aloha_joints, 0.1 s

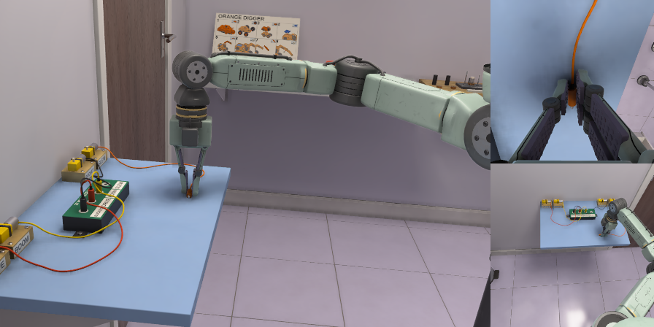R joints 57 91 -86 83 94 -94 -70, 788 -142 18, -1 6 -100, -99 -12 0, 10. Torso joints 579. Camera 620 812 459, 5 -93 -37, -100 -8 6
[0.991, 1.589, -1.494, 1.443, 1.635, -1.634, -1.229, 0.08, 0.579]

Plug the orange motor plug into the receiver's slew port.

[0.995, 1.619, -1.463, 1.469, 1.620, -1.636, -1.234, 0.00, 0.579]
